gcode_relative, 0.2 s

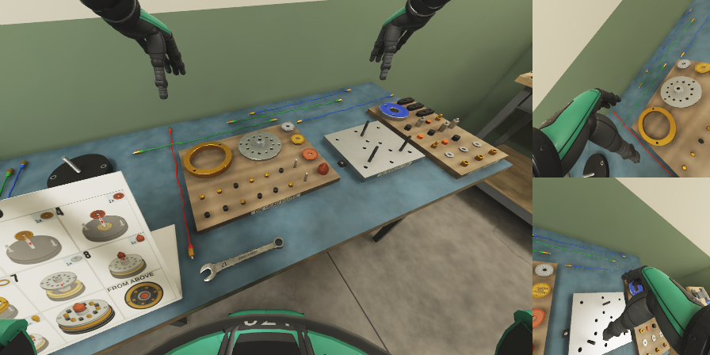R 662 -294 302, 1 0 -100, 99 -17 1, 96, tips 15 -12 123, 21 106 124, 4 106 125, -13 107 122, -28 104 102. L 544 211 312, 0 0 -100, -100 0 0, 96, tips 15 12 123, 21 -106 124, 4 -106 125, -13 -107 122, -28 -104 102. Base. Head 0 47. Camera 99 5 505, 65 0 -76, 0 -100 0

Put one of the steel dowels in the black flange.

G4 P0
